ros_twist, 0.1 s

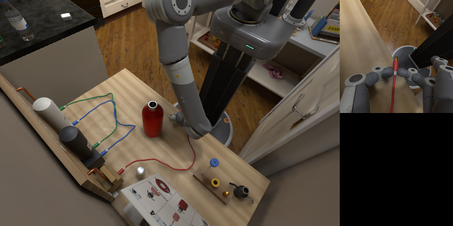R 353 -22 19, -46 -48 -74, -81 57 14, 7, tips 0 -19 159, 30 97 175, 0 12 161, -30 101 173. Camera 816 195 792, -46 -29 -84, -63 77 8

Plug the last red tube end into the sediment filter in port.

twist: {linear: {x: 0.000, y: 0.000, z: 0.008}, angular: {x: 0.00, y: 0.00, z: 0.00}}
gripper: {position: 0.000}
thumb: {thumb_x: 0.000, thumb_y: 0.010, thumb_z: 0.000}
index: {index_x: 0.000, index_y: -0.012, index_z: 0.004}
middle: {middle_x: 0.000, middle_y: 0.000, middle_z: 0.000}
ring: {ring_x: 0.000, ring_y: -0.034, ring_z: 0.022}
